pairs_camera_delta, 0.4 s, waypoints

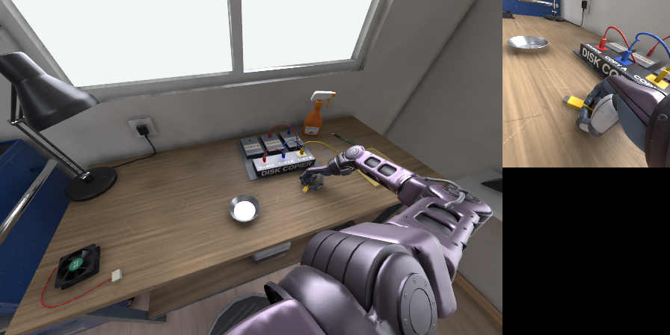R 218 80 656, -31 88 35, -78 -45 44, 1, tips 16 28 89, 16 48 90, 5 36 61, -8 34 54, -18 33 49. Base. Head -39 46. Camera 524, 0 -70 -72

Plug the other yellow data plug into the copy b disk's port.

position x=+0 y=+4 z=+1 rotation rx=+0.0 ry=+0.0 rz=+0.1 grip=-1 thumb thumb_x=+0 thumb_y=+5 thumb_z=-1 index index_x=+1 index_y=-4 index_z=-1 middle middle_x=+0 middle_y=+0 middle_z=-5 ring ring_x=+0 ring_y=+0 ring_z=-3 little little_x=+1 little_y=+0 little_z=-3 | base forward=+0 left=+0 turn_left=+0.0
